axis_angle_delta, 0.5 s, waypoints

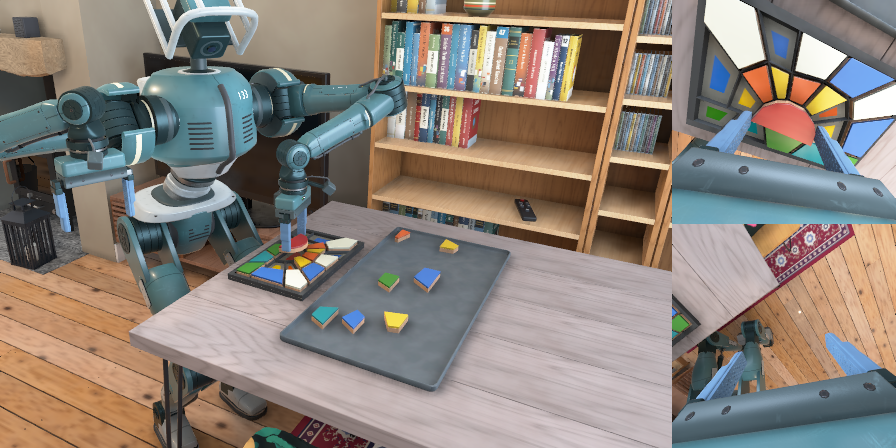R 260 -362 207, 0 0 -100, 0 -100 0, 110. L 306 70 54, 0 1 -100, 49 -87 0, 87. Base. Camera 1280 -700 621, -67 63 -39, 67 74 2

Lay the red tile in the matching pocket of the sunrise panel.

right position: 0.0 0.1 0.0
left position: -0.5 -0.4 -0.5; rotation: -0.01 0.00 1.00 3.8; gripper: 7.9
base: 0.0 0.0 0.0
